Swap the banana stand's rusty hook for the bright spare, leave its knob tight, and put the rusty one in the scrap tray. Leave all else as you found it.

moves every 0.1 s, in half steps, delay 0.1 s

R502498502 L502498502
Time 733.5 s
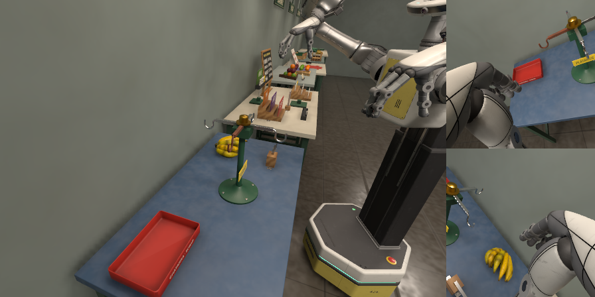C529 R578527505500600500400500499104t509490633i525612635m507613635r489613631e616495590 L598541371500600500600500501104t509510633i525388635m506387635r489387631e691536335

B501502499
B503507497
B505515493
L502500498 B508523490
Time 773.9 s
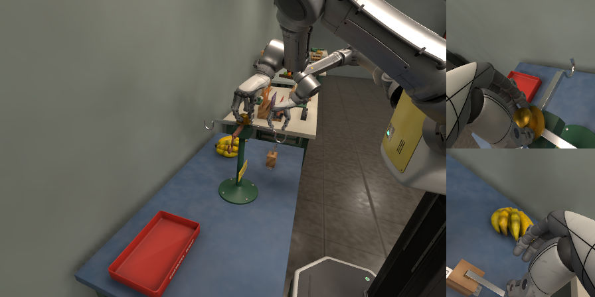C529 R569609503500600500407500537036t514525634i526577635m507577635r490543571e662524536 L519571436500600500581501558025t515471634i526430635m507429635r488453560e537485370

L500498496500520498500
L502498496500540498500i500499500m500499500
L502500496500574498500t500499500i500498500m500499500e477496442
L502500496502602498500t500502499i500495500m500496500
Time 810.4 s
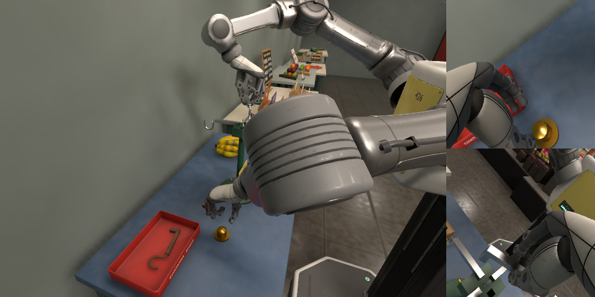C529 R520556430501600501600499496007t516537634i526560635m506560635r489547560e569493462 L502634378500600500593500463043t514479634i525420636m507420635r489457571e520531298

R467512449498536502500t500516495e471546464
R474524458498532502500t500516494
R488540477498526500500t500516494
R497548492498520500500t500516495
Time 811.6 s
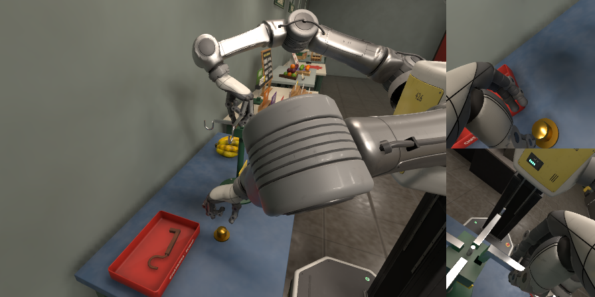C529 R513569420500600500594500465007t516537634i526560635m507561635r489547560e564504460 L502634378500600500593500463043t514479634i525420636m507420635r489457571e520531298

R504498504t500515495
R506498505t500515495
Rt500516495
Rt500516495
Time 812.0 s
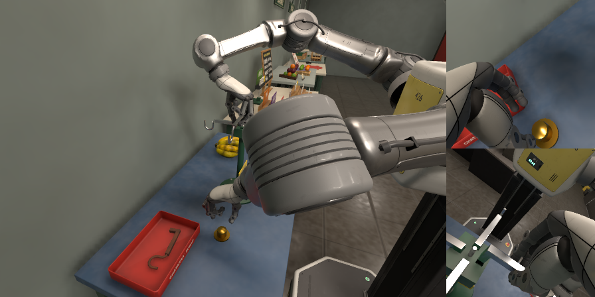C529 R513570421500600500593500464007t516537634i526560635m507560635r489547560e564504461 L502634378500600500593500463043t514479634i525420636m507420635r489457571e520531298

Rt500516495
Rt500516495
R504500502498500500500t500516495
R504504502494502501500t500516495
R504510502492504503500t500516495
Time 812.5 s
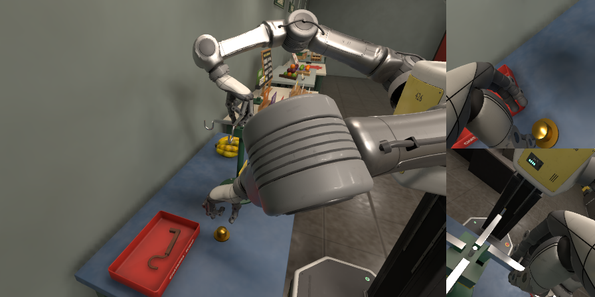C529 R513570421500600498593499463007t516537634i526560635m507560635r489547560e564505462 L502634378500600500593500463043t514479634i525420636m507420635r489457571e520531298

R504512502494502503500t500516495
R504512502t500516495
R504510500498500500500t500516495
R504512500t500516495
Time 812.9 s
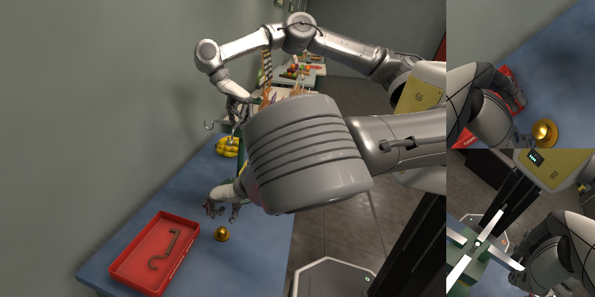C529 R513573420499600495593499462007t516537634i526560635m507560635r489547560e564506464 L502634378500600500593500463043t514479634i525420636m507420635r489457571e520531298

R504516502t500516495
R504518502t500516495m499491496
R504520502t500516495
R504518502t500516494
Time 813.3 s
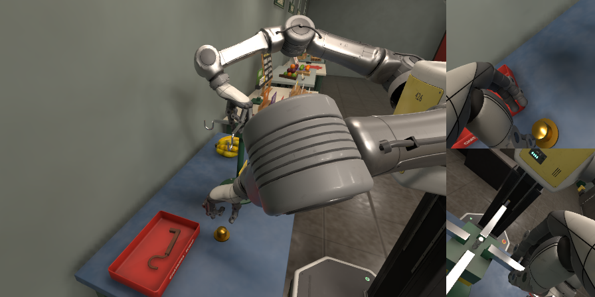C529 R513577420499600495593499462007t516537634i526560635m507560635r489547560e563508464 L502634378500600500593500463043t514479634i525420636m507420635r489457571e520531298

Rt500516494
Rt500516494
Rt500516495
Rt500516495i498493498
Rt500516495
Rt500514496i498494498m500493496 Lt500499500i500501500
Rt500506498i500498499m500497498 Lt500497500i500502500m499501500
R504500500500498500500t500500499i501500500m499500500 Lt500499500i500501500m499500500
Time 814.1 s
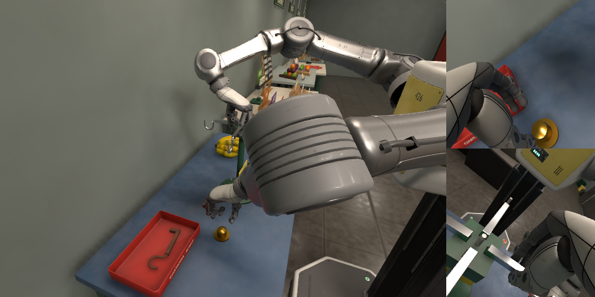C529 R513579421499600495593499462008t516537634i525560635m507561635r489547560e563509464 L502634378500600500593500463042t514478634i525421636m507420635r489457571e520531298

Rt500499500i501501500m499501500 Lt500499500m500501500
R504496502500496500500m500501500
R502484502500498500500t500499500i500501500m500501500
R502466502t500499500i500503500m500502500
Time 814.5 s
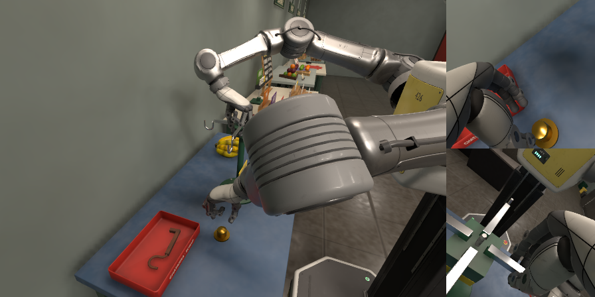C529 R513578421500600495593499464011t516534634i526562635m507562636r489547560e563509463 L502634378500600500593500463040t514478634i525421636m507421635r489457571e520531298

R504446502t499495500i500507500m500507500r500499502
R506432505t499492500i499511500m500511500r500499505
R514432521500496500500t498490500i499512500m500513500r500499506
R524440542500486500500t498489500i500512500m500512500r500499506
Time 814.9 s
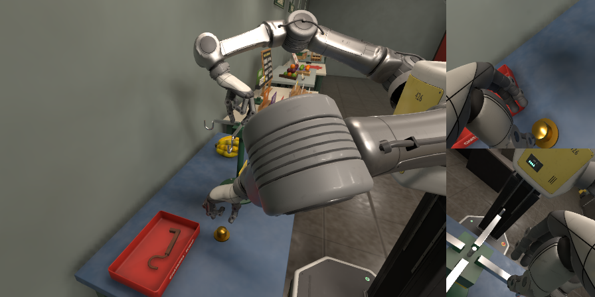C529 R514566421499600495593499464026t515529634i526571635m507571635r489546564e564504463 L502634378500600500593500463040t514478634i525421636m507421635r489457571e520531298

R534460563500476500500t498489500i500511500m500511500r500499505
R539478581502468500500t498489500i500511500m500511500r500498504
R544488589502464500500t498489500i500511500m500511500r500499503
R546492590502462500500t498489500i500511500m500511500
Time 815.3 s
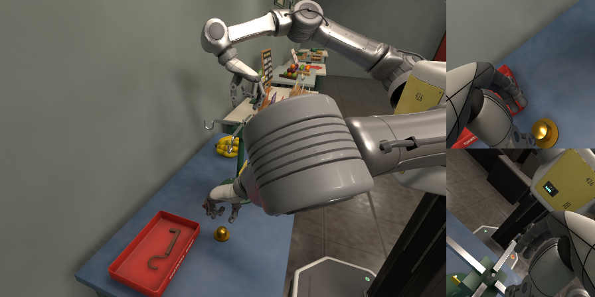C529 R522559438500600496599500486058t512513634i526587635m507587636r489544570e572495474 L502634378500600500593500463040t514478634i525421636m507421635r489457571e520531298

R546492590502462500500t498489500i500511500m500511500e532476541
R546492590504464498500t498489500i500511500m500511500e533476539
R546494590504464498500t498489500i500511500m500511500e536480541
R544494591502462500500t498489499i500510500m500511500e538482543
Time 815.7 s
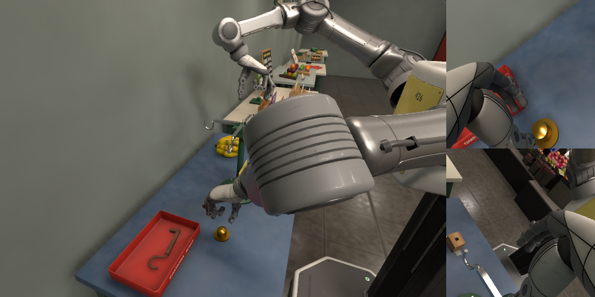C529 R531557457501600497599500514087t510499634i526602636m507601636r489544571e580489484 L502634378500600500593500463040t514478634i525421636m507421635r489457571e521531297

R546494592502462500500t499491499i500510500m500511500e542482545
R546492590502464500500
R546492590502464500500i500504499
R546494590504462500500
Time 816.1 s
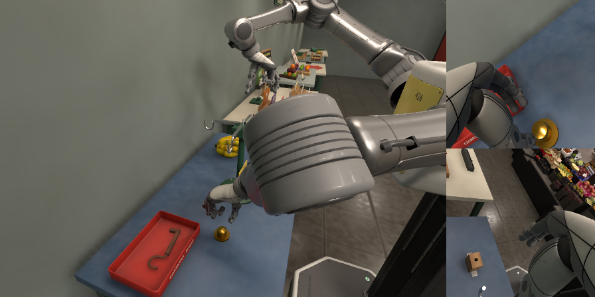C529 R539556474501600497593501538104t509490633i526611635m507612636r489544571e589485493 L502634378500600500593500463040t514478634i525421636m507421635r489457571e520531297

R544494591504462500500
R544492589502464500500e558486539
R546492588502464500500 L502508498
R546494590502462500500 L500524498
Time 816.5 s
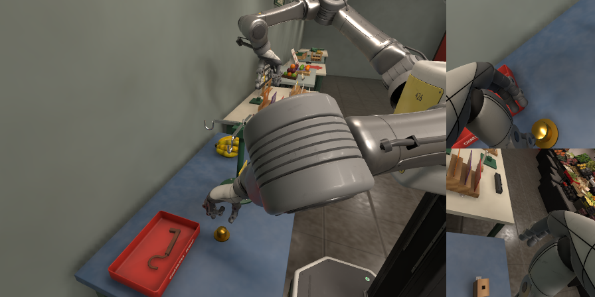C529 R548555494501600498579500562104t509490633i526613634m507612636r489544571e603482503 L502634378500600500593500463040t514478634i525421636m507421635r489457571e520531297

R544494591502462500500 L500534498
R544492589502464502500 L500540498
R541494583502466502500e573502532 L500542498
R539494575504470500500 L502540498
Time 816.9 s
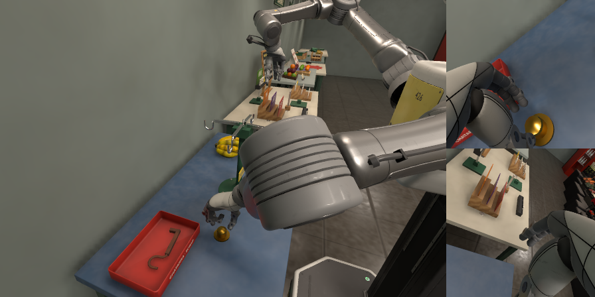C529 R558554515500600499556501583104t509490633i526613634m507612636r489544571e624481515 L502644378500600500593500463040t514478634i525421636m507421635r489457571e520539299

R531494558504476500500 L500534498
R521496538502482500500 L500528500e495520516
R512498521 L502518498e497510510
R505498508 L502506498
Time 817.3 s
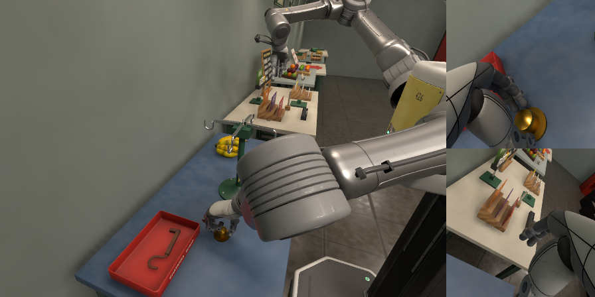C529 R563553525500600500545500590104t509490633i526613634m507612636r489544571e633482518 L502650378500600500593500463040t514478634i525421636m507421635r489457571e519543300

hold
hold
hold
hold
R502498498
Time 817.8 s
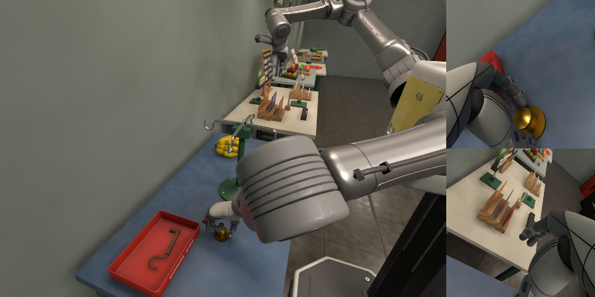C529 R563553525500600500545500589104t509490633i526613634m507612636r489544571e634482518 L502650378500600500593500463040t514478634i525421636m507421635r489457571e519543300

R499498494
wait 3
Lt500499500i500501500
Lt501496500i500505500m500504500
Lt501495500
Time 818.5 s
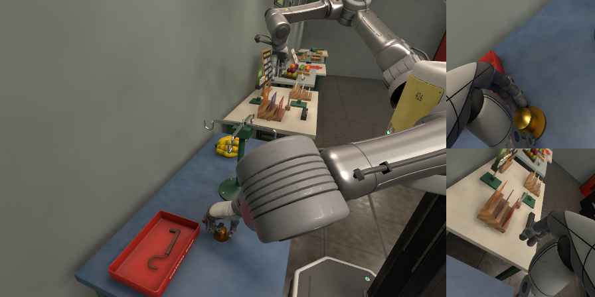C529 R562553525500600500545500589104t509490633i526613634m507612636r489544571e633482518 L502650378500600500593500463040t514478634i525421636m507421635r489457571e519543300

Lt501495500i500506500m500504500
Lt501496500i500506500m500504500
Lt500501500i500506500m500504500
Lt500501500i500501500m500504501
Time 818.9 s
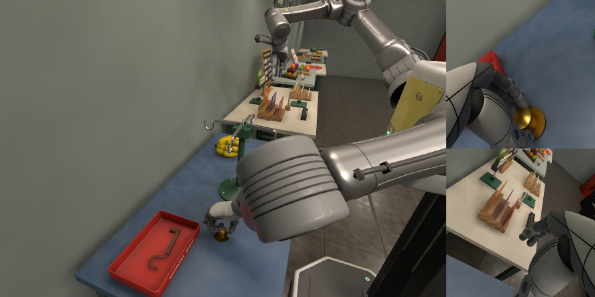C529 R562553525500600500545500589104t509490633i526613634m507612636r489544571e633482518 L502650378500600500593500463029t515473634i526428636m507427635r489457571e519543300

Li500500499m500504500
Lm500505500
Lm500503500
Lt501492499i499505500m500503499r500500499
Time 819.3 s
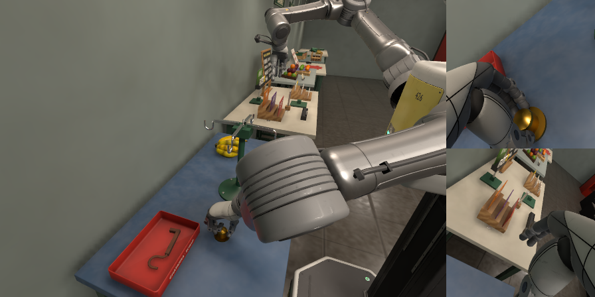C529 R562553525500600500545500589104t509490633i526613634m507612636r489544571e633482518 L502650378500600500593500463029t514475634i526428635m507431636r489457571e519543300

Lt501486497i499507499m500504498r500500497
Lt501484496i499507498m499505497
L502486500t501484496i499507498m499506497r500500497
L500470500t501483496i499508498m499507497r500500497
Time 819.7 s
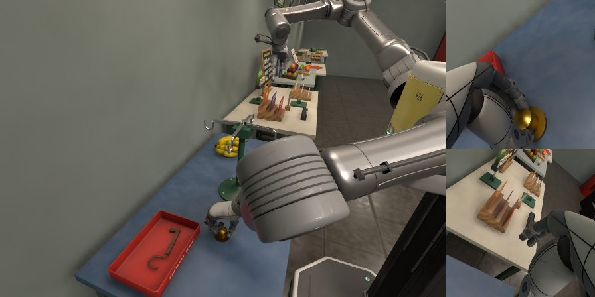C529 R562553525500600500545500589104t509490633i526613634m507612636r489544571e633482518 L502649378500600500593500463026t515472634i526429635m506431635r489457568e520543300

L500448500500498500500t501483495i499510497m500508497r500500497
Re494500499 L502430498500496500500t501480495i499511497m500509497r500500497e502450496
L502414500500492500500t501478494i498513496m500510496r500499497e504434496
L502402500500490500500t501478494r500499497e508428495
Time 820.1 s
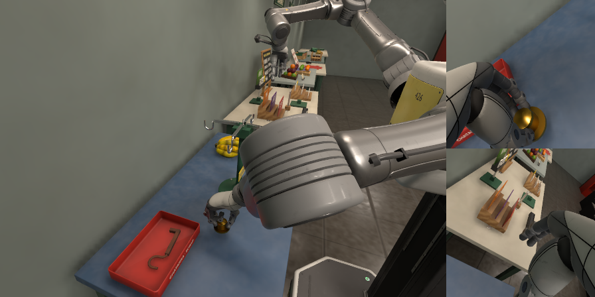C529 R562553525500600500545500589104t509490633i526613634m507612636r489544571e633482518 L501636378500600500594500466025t515472634i526430636m506431635r489456564e520532298

L502394500498490500500t501478493r500499497e511424493
L502390500498490500500t501478493e515422493
L502390500500488500500t501478493r500499498e519422490
L502390498500488500500t501478494e523422492
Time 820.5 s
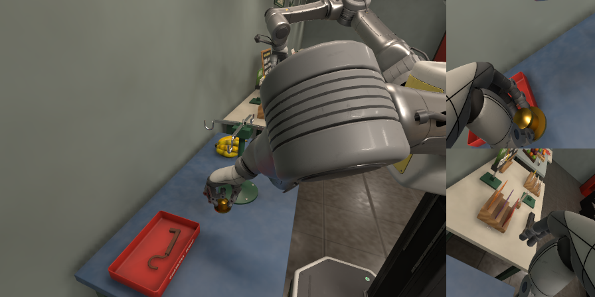C529 R562553525501600500545500589104t509490633i526613634m507612636r489544571e633482518 L501613378500600500597500474025t515471634i526429636m506431635r489455561e524516295

L502390500498490500500t501479494r500498499e524426496
L502392500498490500500t501479494e526430498
L502392500500488500500t501478493e532426495
L500390500500488500500t501478493
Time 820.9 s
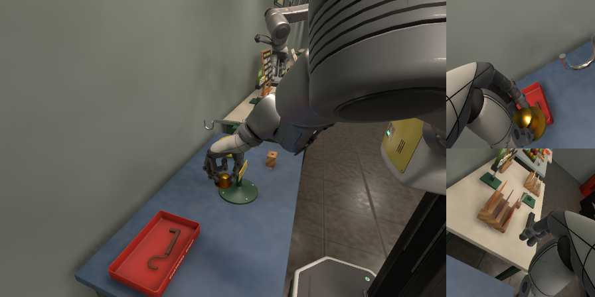C529 R562553525501600500545500589104t509490633i526613634m507612636r489544571e633482518 L502590378500600500598500482025t515472634i526430636m506432635r489453560e531500292

L503390506498488500500t501478494
L505392514498486500500t501479494
L511406535500478500500t501479494e514436549
L519422563500470500500t501478494e502434588
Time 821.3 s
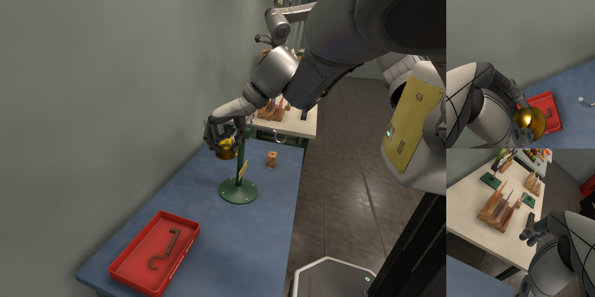C529 R562553524500600500545499589104t509490633i526613634m507612636r489544571e633482518 L503568381500600501600500494025t515472634i526430636m506432635r489453560e536486295

L527448586498466500500t500478494e490442623
L530474598498466500500t500478493e486456642
L531490602500466500500t500478493e491470649
L533494602500466500500t500478493e498480647
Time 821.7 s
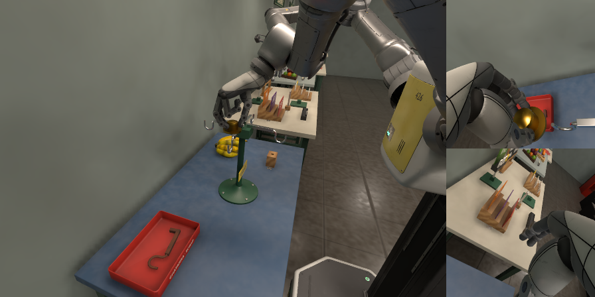C529 R562553525500600500545500589104t509490633i526613634m507612636r489544571e633482518 L508561402500600500598500520025t515471634i526429636m506431635r489453560e535476323

L534496597500466500500t500479494e508492644
L534496597500466502500t500479494e514500637
L532496596500468502500t500479494e519508631
L530498590502470500500t500479494i498513496e524512618
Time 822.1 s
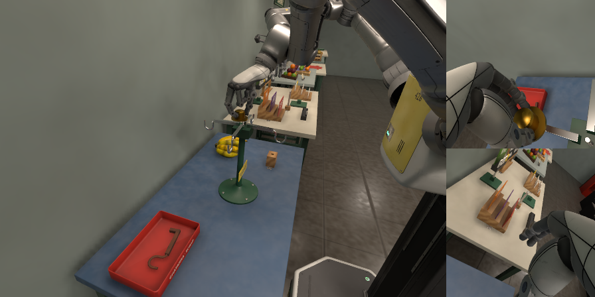C529 R562553525500600500545500589104t509490633i526613634m507612636r489544571e633482518 L515561421500600499591500542025t515472634i526430636m506432635r489453560e537475346

L524504574502474500500t500479494
L519508553502480502500t500479494
L511516529502490502500t500479494
L505524508502496500500t500479494
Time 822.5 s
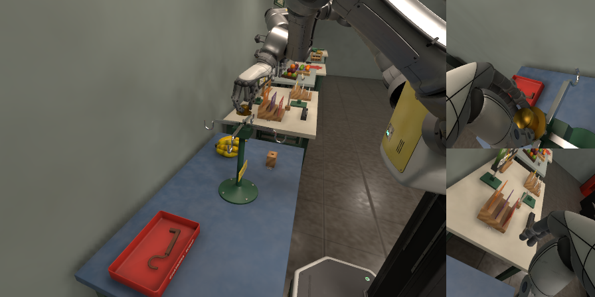C529 R563553525500600500545500589104t509490633i526613634m507612636r489544571e633482518 L519564437500600500582500558025t515472634i526430635m506432635r489453560e542478369

L502520498t500479494
Lt500479494
L502498498t500479494
Lt499479494
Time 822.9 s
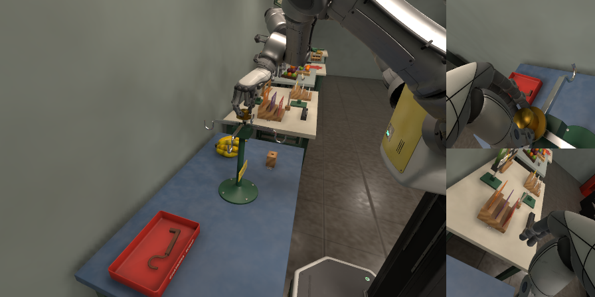C529 R562553525500600500545500589104t509490633i526613634m507612636r489544571e633482518 L519567437500600500581500558025t515472634i526430635m506432635r489453560e541480370

Lt499479494
L501500494t499479494
L499506490t499479494m500509497
L499510492t499479494
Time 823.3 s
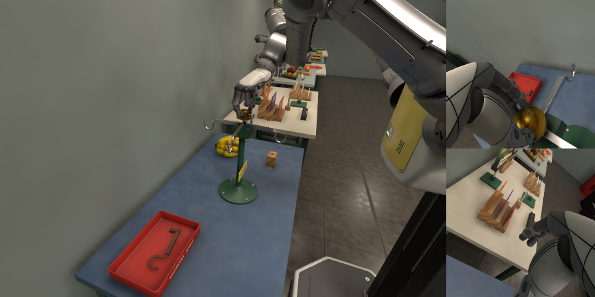C529 R562553525500600500545500589104t509490633i526613634m507612636r489544571e633482518 L519568436500600500581500558025t515472634i526430635m507431635r489453560e541480370

L501510494t499479494
L502512496t499479493m500509496
L502512498t499479494
L502508498t499479494
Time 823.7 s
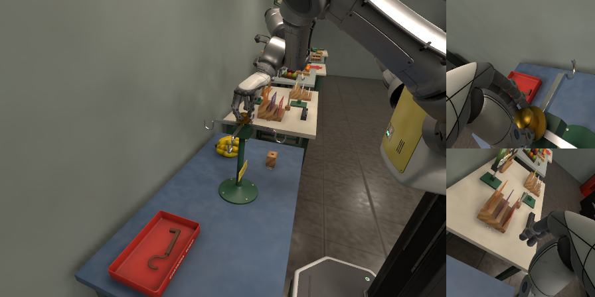C529 R562553525500600500545500589104t509490633i526613634m507612636r489544571e633482518 L519571436500600500581500558025t515472634i526430635m507432635r489453560e540482370

L502500498500500500500t499478494
Lt499478494
Lt499478494
Lt499478493
L502500498500508500500t499478493
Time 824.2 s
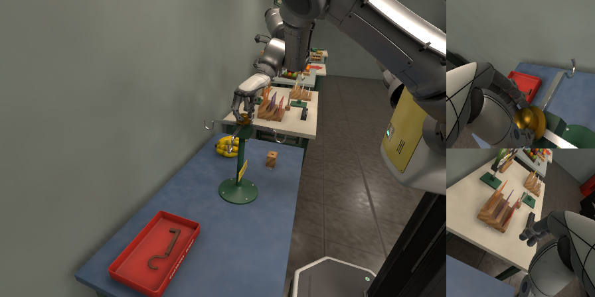C529 R562553525500600500545500589104t509490633i526613634m507612636r489544571e633482518 L519571436500600500581500558025t515472634i526430635m507432635r489453560e540482371

L502500498500520500500t499478494
L502500498500548500500t499478494i498513496
L500500496500578500500t499479494e475498440
L502500496500596498500t499479494
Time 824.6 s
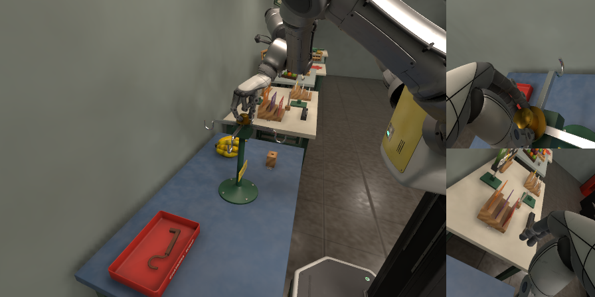C529 R562553525500600500545500589104t509490633i526613634m507612636r489544571e633482518 L519571436499600499596501527025t515472634i526430635m507432635r489453560e537481363

L502500496500600498500t499478494e462512407
L502500496502602498500t499479494
L504500496502602500500t499478494e463530401
L504500496502602500500t499479494
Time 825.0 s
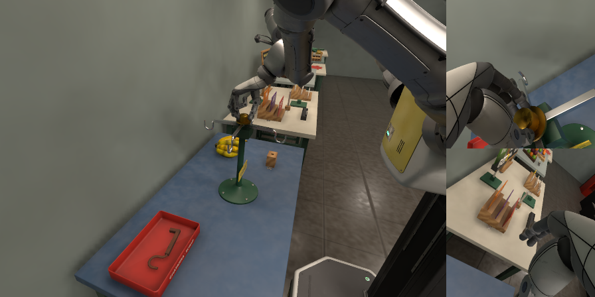C529 R562553525500600500545500589104t509490633i526613634m507612636r489544571e633482518 L519571436500600499592500462025t515472634i526430635m507431635r489453560e531483348

L506500496500602498500t499479494e479528419
L504500496502596498500t499479494
L505500494502586498500t498480494e503494470
L505500494500578498500t498480494e518466502
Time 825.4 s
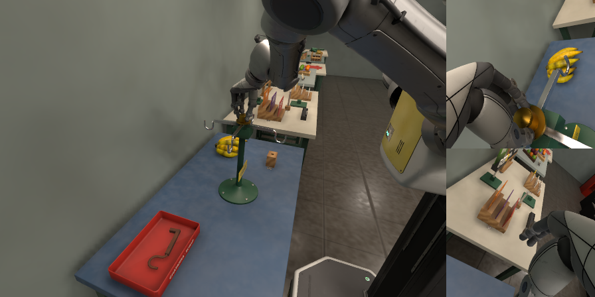C529 R562553525500600500545500589104t509490633i526613634m507612636r489544571e633482518 L519571436500600499544500410025t515471634i526429635m507431635r489453560e527488331

L504500496500568500500t498481494i497515495e507488509
L502500496502562500500t498481494e473548490
L503500494500560498500t498480494e448600478
L503500494500572498500t498479494m500509497e439638489
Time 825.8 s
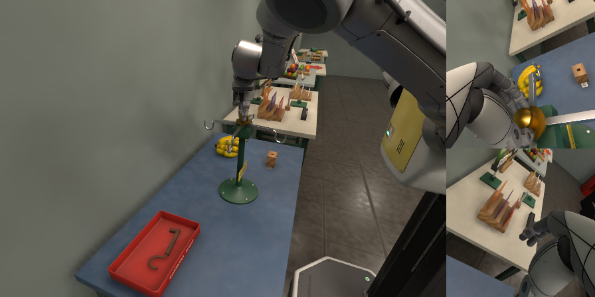C529 R563553525500600500545500589104t509490633i526613634m507612636r489544571e633482518 L519571437499600500489500401025t515471634i526429635m507431635r489453560e524493328

R500498496500498500500 L501500494500590498500t498480494
L503500492500600498500t498480494
L503500494498602500500t498480494
L503500494498602500500t498480494
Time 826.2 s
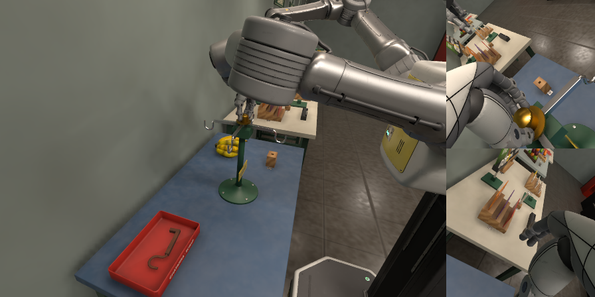C529 R562553525500600500544500590104t509490633i526613634m507612636r489544571e634482518 L519571437499600501434500425025t515471634i526429635m507430635r489453560e517513332

L501498492498602498500t498480494e505540606
L501498492498600498500t498480494e516520611
L501500492498600500500t498480494e525504608
L501498492498572502500t498480494e521498583
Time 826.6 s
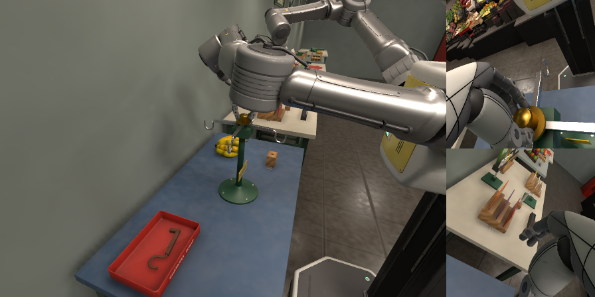C529 R562553525500600500544500590104t509490633i526613634m507612636r489544571e633482518 L519571437501600502400501501025t515471634i526430635m507431635r489453560e518522357

L501498492496530502500t498480494
Lt498479494
Lt498478494i498513496
L499500492t498480494i498512496m500507497
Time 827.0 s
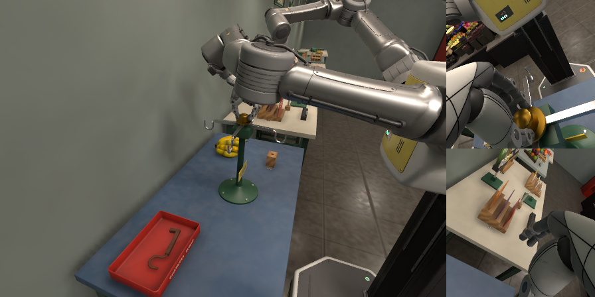C529 R562553525500600500544500590104t509490633i526613634m507612636r489544571e633482518 L520571437501600500401501515025t515472634i526430635m507431635r489453560e520521361

L499500492500496502500t499491498i499505499m500503499
L499500492500494502500t500501500i500499500m500500501
L499500494498486502500m500499500
R502498496 L499500494498474502500i500499500
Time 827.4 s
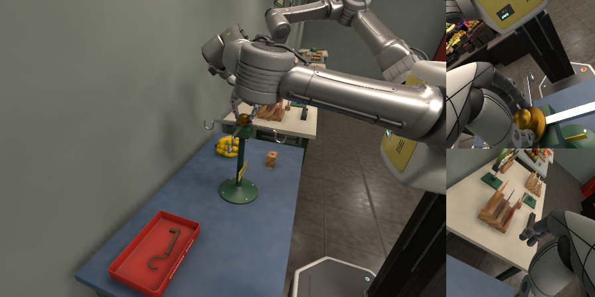C529 R563553525500600500544500590104t509490633i526613634m507612636r489544571e633482518 L520571436501600501401501512028t515474634i526429635m507430636r489453560e519521361

L500500496500444502500t500500499i500499500m500499499e488494453
L500500496500410502500t500501500i500498500m500499500
L500498496502392500500t499504500i500496500m500496500e487472395
L500496496502388500500t499503500
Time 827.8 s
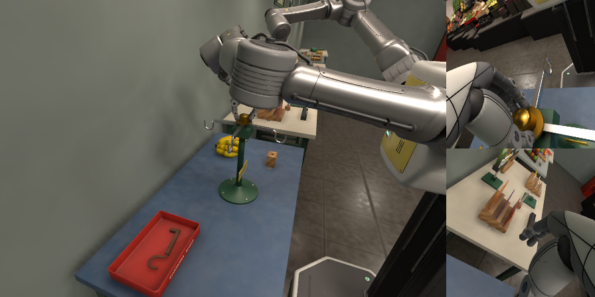C529 R562553525500600500544500590104t509490633i526613634m507612636r489544571e633482518 L519572436500600499411499454033t514476634i526427635m507426636r489453560e517518344

L500496498502386500500t500501500m500498499e508440407
L500498498502386502500
L502496498504402502500m500501500
L504494500506420501500e539404483
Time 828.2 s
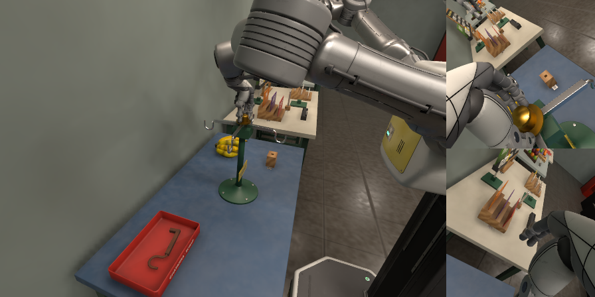C529 R563553525500600500544500590104t509490633i526613634m507612636r489544571e634482518 L519572436500600498471498404036t514477634i526424635m507425635r489453560e520501329

L504496500504432502500m500500501r500501502e549394510
L504496496502436500500t500499500i500499500m500498500r500502505
L506496496502436500500r500501506e514474503
L506498496502436500500r500501506
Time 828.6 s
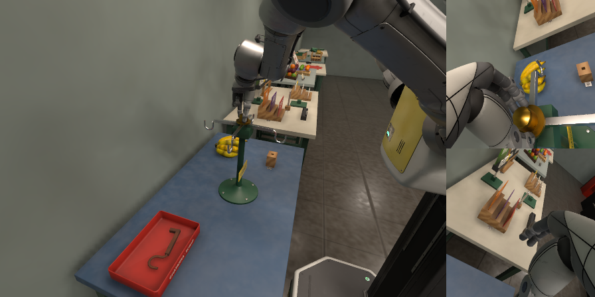C529 R563553525500600500544500590104t509490633i526613634m507612636r489544571e633482518 L520571436500600498520498402036t514476634i526424635m507424635r489455565e528485330

L502498496504434500500m500499500r500501505
L502498498502420502500r500502504
L504498502502402502500r500501503e503494560
L504498502502392502500
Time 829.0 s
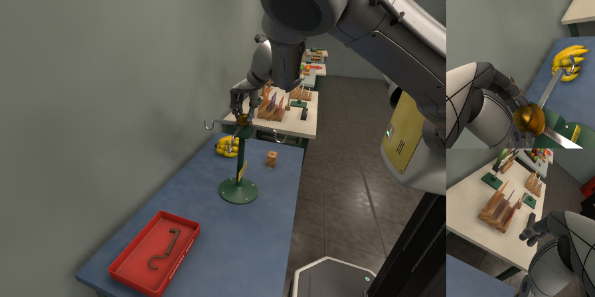C529 R562553524500600500544500590104t509490633i526613634m507612636r489544571e633482518 L519571436500600500573500432037t514476634i526424635m507423635r489457570e527487336

L504496502500390502500e529472604
L502498500498388500500
L502498498498388500500e542482615
L504500496498388500500
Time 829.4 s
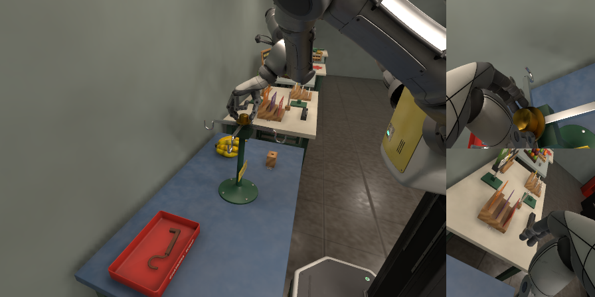C529 R563553525500600500544500590104t509490633i526613634m507612636r489544571e633482518 L519571437500600501600500498037t514476634i526423635m507423635r489456571e532483352

L504500496498394500500
L506498497498426500500e528508570
hold
L504498496498494500500
